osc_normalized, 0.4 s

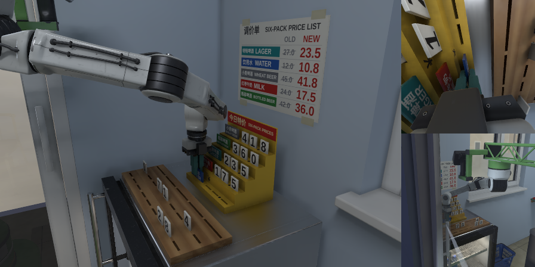R 849 127 52, -1 1 -100, -100 -7 1, 10. Base. Camera 490 -752 492, 37 88 -30, 92 -40 -1

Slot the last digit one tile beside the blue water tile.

[-0.004, -0.004, 0.106, 0.000, 0.000, 0.000, 0.79, 0.000, 0.000, 0.000]
